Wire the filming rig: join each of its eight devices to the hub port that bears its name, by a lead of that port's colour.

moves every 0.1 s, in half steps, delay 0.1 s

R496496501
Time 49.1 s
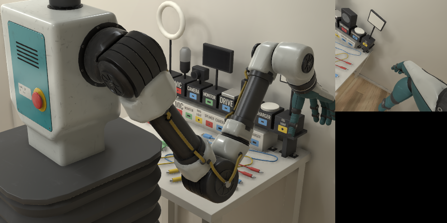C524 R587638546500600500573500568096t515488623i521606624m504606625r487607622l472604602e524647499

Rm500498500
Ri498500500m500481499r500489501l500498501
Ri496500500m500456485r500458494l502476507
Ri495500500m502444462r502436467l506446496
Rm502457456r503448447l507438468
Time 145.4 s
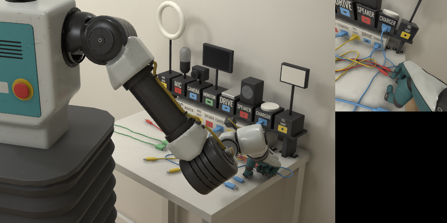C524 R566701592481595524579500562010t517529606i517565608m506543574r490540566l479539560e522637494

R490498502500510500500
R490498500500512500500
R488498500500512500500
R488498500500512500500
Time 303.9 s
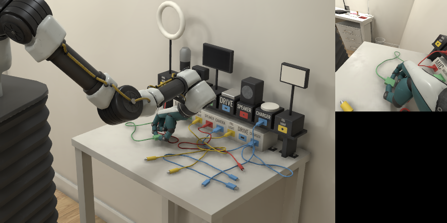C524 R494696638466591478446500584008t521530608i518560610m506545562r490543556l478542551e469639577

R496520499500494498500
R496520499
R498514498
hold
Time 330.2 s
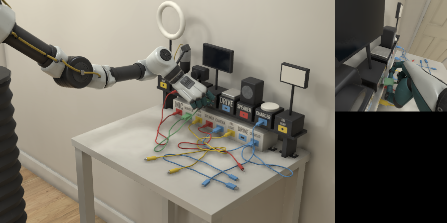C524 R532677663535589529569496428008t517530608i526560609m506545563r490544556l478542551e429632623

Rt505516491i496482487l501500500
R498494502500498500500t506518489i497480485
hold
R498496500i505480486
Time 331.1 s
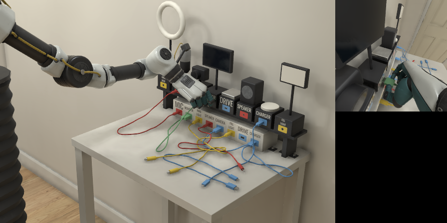C524 R532677663535589530570496429008t521530608i518560608m506545563r490544556l478542551e430632624

R493496497502500500500
R491496494506500499500
R490496492510502498500t500522486i505477483
R492494491510502498500t499517490i504481487m500501498r499500499l500501499
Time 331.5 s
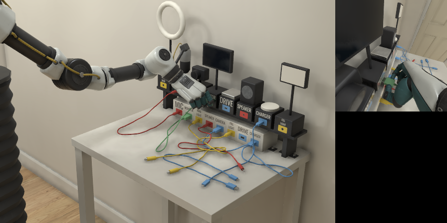C524 R532677663535588532570498429008t521530608i518560608m506545563r490544556l478542551e429634622

Rt498513492i503484490r499500498
Rt498510494i502486492r500500499
Ri502486491m500500501
hold
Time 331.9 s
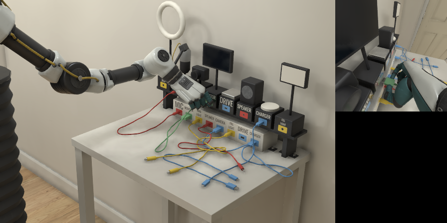C524 R531676662536586535569500428009t519530608i518561609m506546561r490544554l478543550e428635619

hold
hold
R496496499
hold
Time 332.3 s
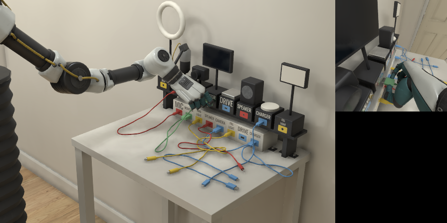C524 R531676662536587535569500428009t519530608i520561609m506546562r490544555l478543550e428635619

Rr500499501l500499501
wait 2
R490494492
R480492482
R467494468495498505500
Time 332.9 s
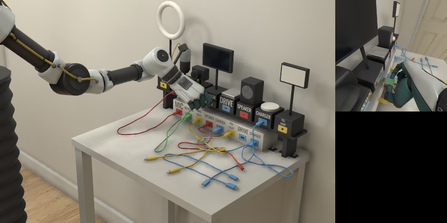C524 R530676661536587535569500428009t519530608i520561609m506546562r490543556l477542551e428636619

R459500461490496510500
R453524459490496510500
R451548461491498508500l501500500
R455566468
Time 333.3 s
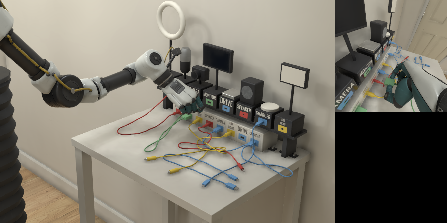C524 R521680653530590530571500430009t519530608i520561609m506546562r490543556l477542551e424642610

R463568477
R472562485
R482548491
R489532496
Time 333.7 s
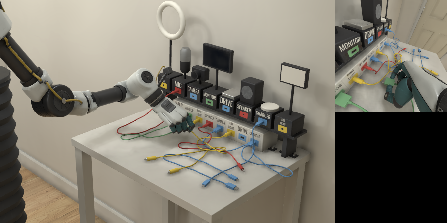C524 R515694649529591529571500430009t519530608i520561609m506546562r490543556l478542551e418648604

R494526499
R498520500
R498516500
R498508498
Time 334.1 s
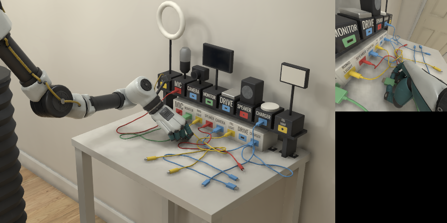C524 R514700648529591529571500430009t519530608i520561609m506546562r490543556l478542551e416648605

hold
Rt500513493i502483490
Rt500515491i503481488
Rt500513493i502484491
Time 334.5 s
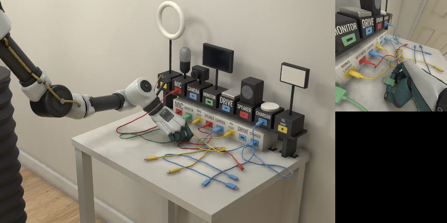C524 R514701648529591529571500430009t519529608i519561608m506546562r490543556l478542551e416648605

Rt500505498i502494498
Rt499499500i501501500
Rt499497500i501503500
Rt499495500i500506500
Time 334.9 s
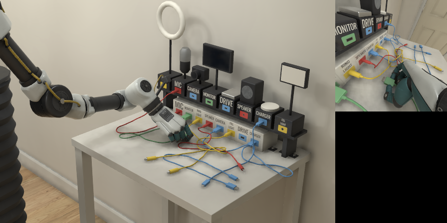C524 R514701648529591529571500430010t519529608i519561608m506546562r490543556l478542551e416648605

R498500500t498491500i499510500m500499505r500498504l500499504
Rt497491500m500499506r500499504l500499503
Ri499505500m500498508r500498507l501498506
Rt497496499i498502499m500499507l500500503
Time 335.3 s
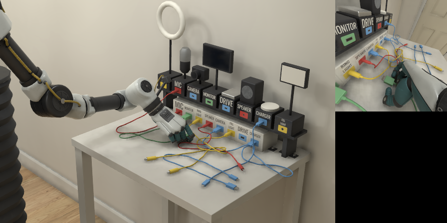C524 R514701648529591529571500430021t518521607i518570608m506544567r490541559l478541554e417648605

R496502499t498501500m500499506r500499506l501499505
Rt499506499i500493498m500500502r500500503l501499502
R495502497t501516496i503485494m500500498r500500499l501500500
Rt502524491i504478489m500500497r500500497l500500497
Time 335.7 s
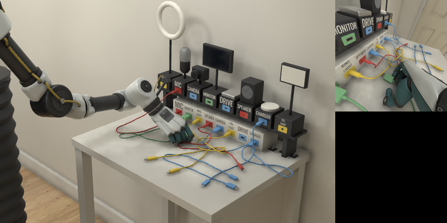C524 R514701649529591530571500430018t517522606i517568607m506543573r490540565l479539558e416648605

Rt500498501i499505502m500500502r500500501l500500502
Rt499494502i498510504m500500502l500500502
Rt499492502i498512504m500500502r500500502l500499502
Rt499492503i499507503m500500501r500500501l500500501
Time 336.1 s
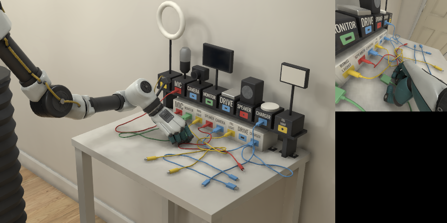C524 R514701648529591529571500430014t518527605i517568607m506543573r490540565l479539559e416648605

Ri499504502
Rt499496502
hold
R498504500
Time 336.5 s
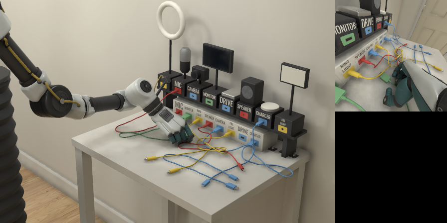C524 R514701648529591529571500430020t517522607i517571608m506543574r490540566l479539560e416648605

hold
Rt498497501i499503501
R496502501
R496502501500500500500
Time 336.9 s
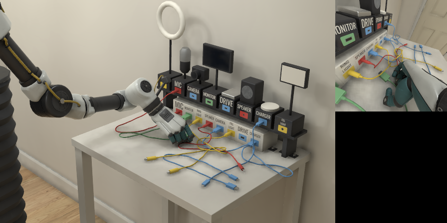C524 R514701648529591529571500430021t517521607i517572608m506543574r490540566l479539560e417648605

R496502501
R496500501t499499500i500501500
R496488499t500504499i501495498m500500499r500500499l500500499
R496474499t501509498i502491497m500500497r500500497l501500497
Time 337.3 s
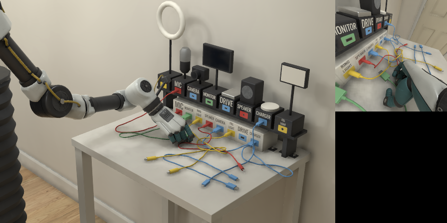C524 R514701648529591530571500430023t516521607i516573608m506543574r490540566l479539560e416648605

R498462500500504500500t501512497i502488496
R496462499500510500500t500498500i499503501m500500501r500500501l500500501
R496472501500516500500l500500502
R494482501500518500500
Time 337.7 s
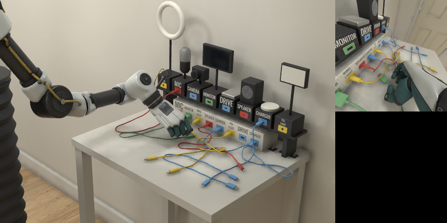C524 R513695648530591528568500426012t517527605i518566606m506543572r490540564l479539558e417648604

R496488501498516500500t500497501l500500501
R496492501498514500500
R496494501500508500500
hold
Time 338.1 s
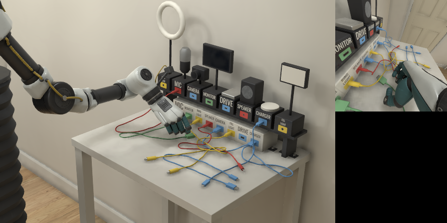C524 R513693648533591524559500419020t517522606i517571607m506543574r490540566l479539559e417647608

R498496498
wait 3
R498496500
R500496500
hold
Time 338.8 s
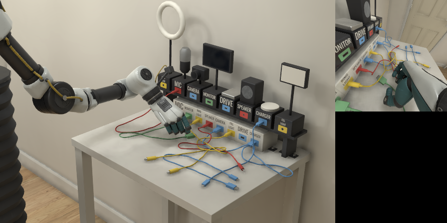C524 R513693648533591524559500419020t517522606i517571607m506543574r490540566l479539560e417647609

R498496500
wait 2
R502500502500506500500t500502500i500498500
R509504504500514500500t501506498i501495498m500500498r500500498l500500498
R514508507500520498500t500503499i500498499m500501500r499500500l501500500
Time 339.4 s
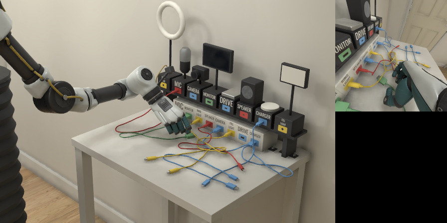C524 R514693648533591524557500418020t517522606i517571607m506543574r490540566l479539560e418646610

R516510507500522498500t500499500i500501501m500500501r500500501
R516510507500522500500l500500501
R514510507500520500500t500498501
R507514505500514500500
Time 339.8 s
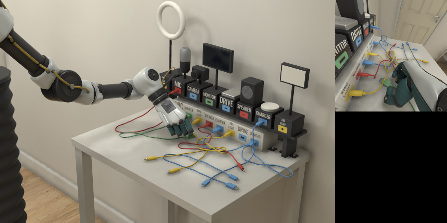C524 R518696649537591518544500410017t517524606i517570608m506543574r490540566l479539559e422640619

R500518502
R498518498500502500500
R496514499
R498506498
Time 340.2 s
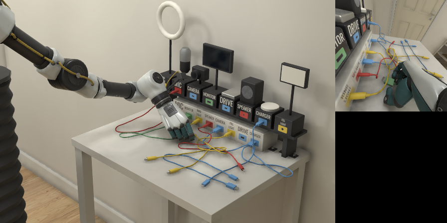C524 R519701650538591515538500408018t517524606i517570608m506543574r490540566l478539560e425634626

hold
hold
Rt500504500i500495500
hold
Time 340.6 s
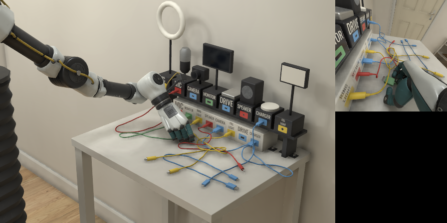C524 R519701650538591515538500408018t517524606i517570608m506543574r490540566l478539560e426633627

hold
Rt500503501i500495501
hold
Ri501495500
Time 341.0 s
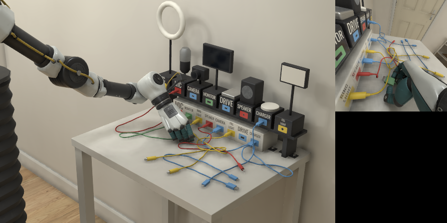C524 R519701650538591515538500408012t518527606i517565607m506543574r490540566l478539560e426633627

Rt500503500i501495500
Rt499502500i500499500
Rt500508497i501492496m500500498r500500498l500500499
Rt501518491i503483489m500500497r500500497l501500497
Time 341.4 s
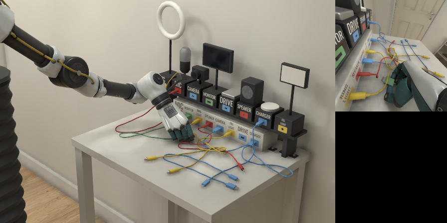C524 R519701650538591515538500408009t518529606i518562608m506543574r490540566l478539560e426633627

R495500497t502524486i505477484m500500497
R495490497m500500497r500500497
R495476497t503525486i504475483m500500497r500500497l501501497
R498456498500496498500t503523487i505476484m500500497
